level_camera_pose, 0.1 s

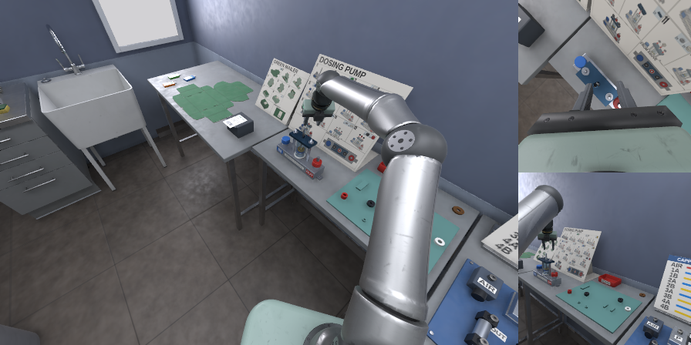R 219 501 739, 0 91 40, 100 0 0, 44. Base. Camera 730, 0 74 67, 100 0 0
R555625435500591540600500500044 B500500500

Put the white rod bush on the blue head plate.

R564625425500592540600500500044
